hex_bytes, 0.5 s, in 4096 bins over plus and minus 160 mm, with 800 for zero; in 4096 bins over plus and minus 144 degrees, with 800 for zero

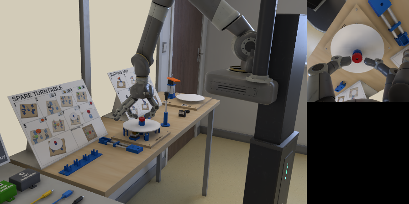R -44 457 1369, 0 100 1, -97 1 -23, 34, tips 0 -29 158, 30 125 157, 0 28 160, -30 125 157. Base. Camera 1356, 1 27 96, 100 -3 0

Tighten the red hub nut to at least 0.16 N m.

8207F07FF7FE7F9494C6A800800800800800800800800800800800800800800800
